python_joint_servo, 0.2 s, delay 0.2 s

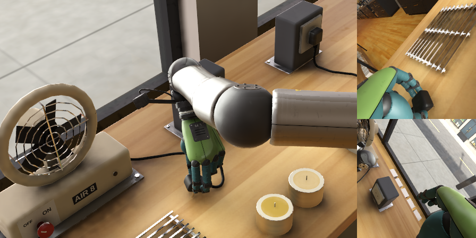R joints 95 18 -56 95 67 -101 45, 538 0 1272, 0 0 -100, 92 39 0, 96, tips 15 -12 123, 21 106 124, 4 106 125, -13 107 122, -28 104 102. L joints 95 37 -117 76 -80 104 4, 529 334 941, 4 4 -100, 84 -54 1, 31, tips 15 -23 124, 24 -69 125, 7 -69 125, -10 -40 59, -21 -40 54. Camera -21 945 1771, 54 -56 -63, -77 -64 -8
right.servo_j([1.650, 0.318, -0.981, 1.659, 1.178, -1.760, 0.792])
right.gripper.move(0.096)
right.move_thumb(0.015, -0.012, 0.123)
right.move_index(0.021, 0.106, 0.124)
right.move_middle(0.004, 0.106, 0.125)
right.move_ring(-0.013, 0.107, 0.122)
right.move_little(-0.028, 0.104, 0.102)
left.servo_j([1.664, 0.643, -2.051, 1.322, -1.395, 1.818, 0.071])
left.gripper.move(0.031)
left.move_thumb(0.015, -0.023, 0.124)
left.move_index(0.024, -0.069, 0.125)
left.move_middle(0.007, -0.069, 0.125)
left.move_ring(-0.010, -0.040, 0.059)
left.move_little(-0.021, -0.040, 0.054)

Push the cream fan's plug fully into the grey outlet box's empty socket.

left.servo_j([1.729, 0.646, -2.037, 1.405, -1.414, 1.847, 0.118])
left.gripper.move(0.016)
left.move_thumb(0.017, -0.045, 0.118)
left.move_index(0.023, -0.057, 0.122)
left.move_middle(0.006, -0.059, 0.122)
left.move_ring(-0.010, -0.041, 0.057)
left.move_little(-0.021, -0.041, 0.052)
